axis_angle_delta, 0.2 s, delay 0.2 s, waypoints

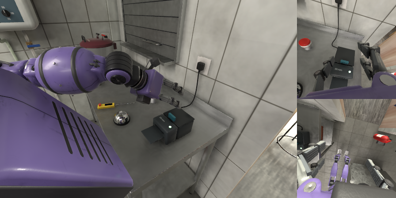R 608 9 325, 0 0 -100, 0 -100 0, 128. L 472 404 204, 77 0 -64, 29 -89 35, 81. Camera 173 75 490, 44 71 -56, 85 -53 0

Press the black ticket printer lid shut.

right position: 0.0 0.0 0.0
left position: -0.7 0.0 3.2; rotation: -0.89 0.40 0.22 0.3; gripper: 8.5
